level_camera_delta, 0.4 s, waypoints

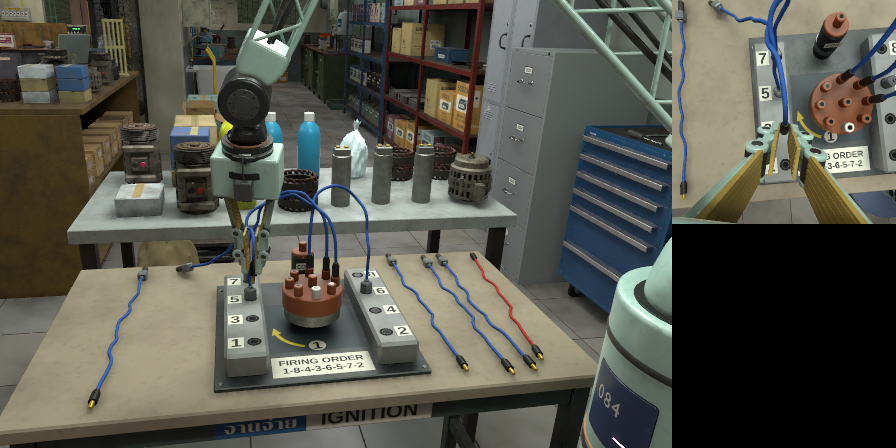R -152 459 1004, -2 98 21, 100 3 -3, 14. Base. Camera 655, 1 35 94, 100 -3 0

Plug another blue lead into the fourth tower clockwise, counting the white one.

R557471540538505497486 B500500500
